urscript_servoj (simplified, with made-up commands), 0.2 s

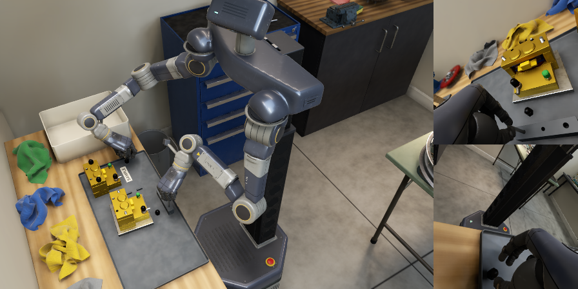R joints 47 61 -88 58 88 -105 -138, 421 -290 50, 0 0 -100, -87 48 0, 24, tips 15 28 124, 24 66 125, 6 67 125, -10 40 65, -21 39 59. L joints 28 18 -94 110 -22 -104 79, 361 34 89, 5 2 -100, -94 -34 -5, 0, tips 15 -37 124, 16 -53 126, 6 -43 67, -10 -41 60, -21 -41 54. Torso joints 645. Base. Camera 638 915 1272, -34 -62 -71, -88 48 0
right: servoj([0.8265, 1.0584, -1.5272, 1.0137, 1.5358, -1.8239, -2.4006])
right: rq_move(190)
right: set_thumb([0.015, 0.028, 0.124])
right: set_index([0.024, 0.066, 0.125])
right: set_middle([0.006, 0.067, 0.125])
right: set_ring([-0.010, 0.040, 0.065])
right: set_little([-0.021, 0.039, 0.059])
left: servoj([0.4963, 0.3222, -1.6321, 1.9209, -0.3860, -1.8238, 1.3817])
left: rq_move(255)
left: set_thumb([0.015, -0.037, 0.124])
left: set_index([0.016, -0.053, 0.126])
left: set_middle([0.006, -0.043, 0.067])
left: set_ring([-0.010, -0.041, 0.060])
left: set_little([-0.021, -0.041, 0.054])
set_torso([0.645])
set_base([0.000, 0.000, 0.0000])

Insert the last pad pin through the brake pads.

right: servoj([0.8251, 1.0575, -1.5274, 1.0099, 1.5349, -1.8226, -2.4030])
right: rq_move(181)
right: set_thumb([0.015, 0.025, 0.124])
right: set_index([0.024, 0.068, 0.125])
right: set_middle([0.006, 0.068, 0.126])
right: set_ring([-0.010, 0.040, 0.066])
left: servoj([0.4138, 0.3422, -1.5452, 1.9570, -0.3704, -1.8805, 1.3566])
left: set_thumb([0.016, -0.044, 0.123])
left: set_index([0.017, -0.047, 0.124])
left: set_ring([-0.010, -0.041, 0.059])
left: set_little([-0.021, -0.041, 0.053])
set_base([0.000, 0.000, -0.0001])
